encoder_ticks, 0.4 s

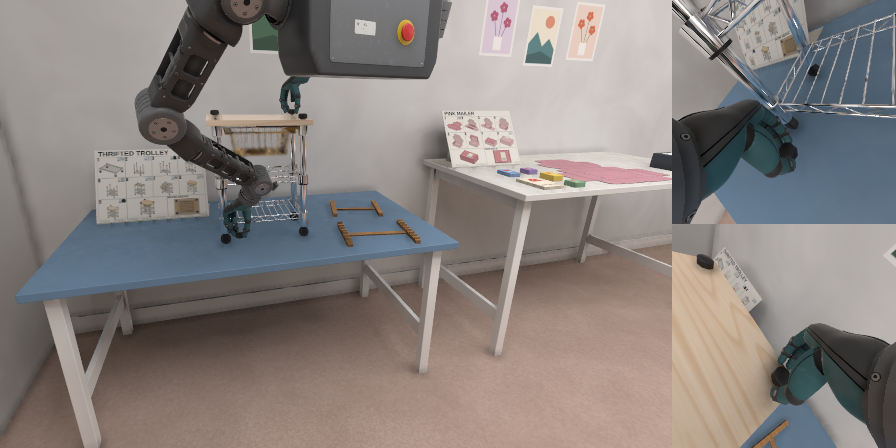R joints 104 41 -117 104 61 -50 64, 596 -137 444, 1 -2 -100, 97 23 0, 38, tips 15 20 124, 24 73 125, 6 73 126, -10 40 66. L joints 36 30 -95 85 2 -72 119, 419 153 62, 0 -1 -100, -86 -51 0, 22, tips 15 -27 124, 24 -64 126, 7 -65 125, -10 -40 62. Torso joints 447. Base. Camera -744 534 529, 78 -52 -34, -54 -84 2
3234,2516,718,3227,2745,1485,2773,38,15,20,124,24,73,125,6,73,126,-10,40,66,2457,2388,966,3010,2067,1231,3404,22,15,-27,124,24,-64,126,7,-65,125,-10,-40,62,447,0,0,2048

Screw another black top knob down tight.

3216,2548,729,3141,3106,1640,2118,38,15,20,124,24,73,125,6,74,126,-10,40,66,2479,2425,992,3149,2102,1105,3405,8,17,-44,119,22,-53,123,6,-56,122,-10,-41,58,448,0,0,2048
